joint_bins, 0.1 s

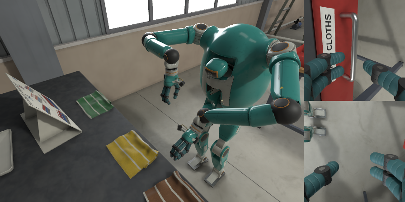R joints 89 46 -69 109 88 -88 72, 414 -62 960, 3 5 -100, 99 14 4, 45, tips 0 -31 146, 12 30 147, -12 30 147. L joints 75 48 -93 103 -160 62 -79, 553 143 799, 70 -1 -72, -72 -1 -70, 26, tips 0 21 145, 12 -22 146, -12 -22 146. Torso joints 479. Base. Camera 939 517 1513, -46 -67 -59, -81 59 -4

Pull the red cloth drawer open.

128 128 128 128 128 128 128 91 128 128 128 128 128 128 128 128 128 128 127 128 126 128 126 128 12 128 118 124 128 136 125 128 136 125 128 128 128 128
